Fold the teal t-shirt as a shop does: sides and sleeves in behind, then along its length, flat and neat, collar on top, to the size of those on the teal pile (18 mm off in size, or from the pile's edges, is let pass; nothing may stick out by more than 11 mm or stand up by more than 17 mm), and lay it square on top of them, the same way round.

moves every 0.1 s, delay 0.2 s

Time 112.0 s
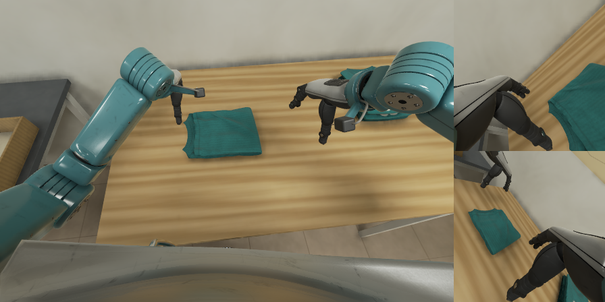C559 R546597328500600500461500592096t515490623i521604625m504604625e617567270 L465611354499600503511503401096t515511624i521396625m504396626e420595282

L502501501500503500500
L504502500500505500500
L505503500500507500500
L505504500500508500500
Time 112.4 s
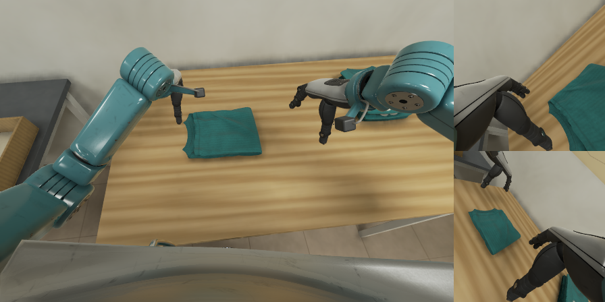C559 R546597328500600500461500592096t515490623i521604625m504604625e617567270 L465611354499600504510504401096t515511624i521396625m504396626e420595282

L506505500500509500500
L507505500499510500500
L507505500499511500500
L508505501500512500500
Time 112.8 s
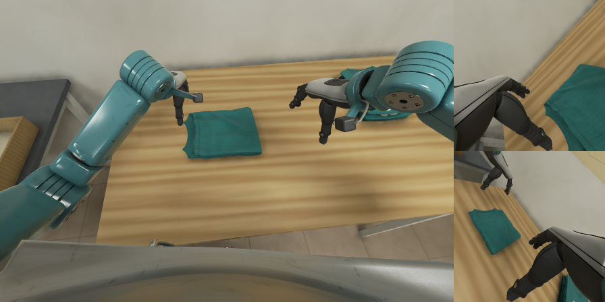C559 R546597328500600500461500592096t515490623i521604625m504604625e617567270 L468613354500600504498504400096t515511624i521396625m504396626e419595282

L509507501500513501500
L509507501500514501500
L509507500499514500500
L510508500499515500500
